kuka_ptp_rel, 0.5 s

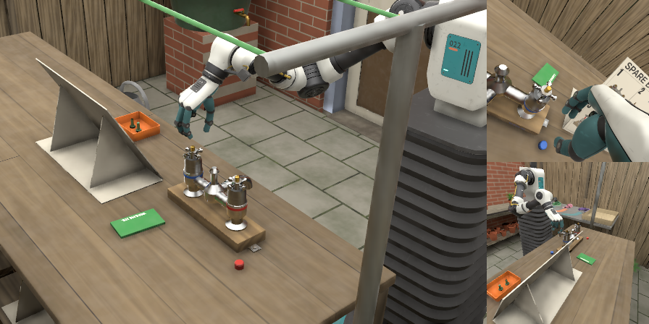R joints 23 44 99 36 -84 15, 514 -467 177, -1 -1 -100, 98 -18 -1, 39, tips 15 20 124, 23 74 125, 6 74 125, -10 40 66, -22 40 59. Torso joints 400. Base. Camera 1464 645 949, -61 -60 -51, -71 70 2

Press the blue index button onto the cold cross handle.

PTP_REL {A1 -6.63, A2 -0.13, A3 -10.31, A4 4.00, A5 14.86, A6 -10.19}
GRIP(39.2)
SET_thumb({thumb_x 0.0, thumb_y -1.8, thumb_z 0.0})
SET_index({index_x 1.0, index_y 1.3, index_z 0.0})
